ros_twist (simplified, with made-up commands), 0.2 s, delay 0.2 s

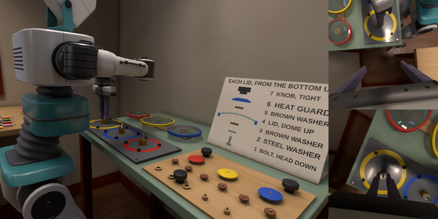R 317 151 40, 0 0 -100, 26 -97 0, 23. L 329 377 135, 0 -17 -99, -100 0 0, 128. Base. Camera -190 -850 308, 67 71 -19, 73 -68 4

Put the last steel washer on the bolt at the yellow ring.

right_twist: {linear: {x: 0.000, y: 0.000, z: 0.000}, angular: {x: 0.00, y: 0.00, z: 0.00}}
right_gripper: {position: 0.036}
left_twist: {linear: {x: 0.000, y: 0.000, z: 0.000}, angular: {x: 0.00, y: 0.00, z: 0.00}}
left_gripper: {position: 0.128}
cmd_vel: {linear: {x: 0.000, y: 0.000}, angular: {z: 0.00}}
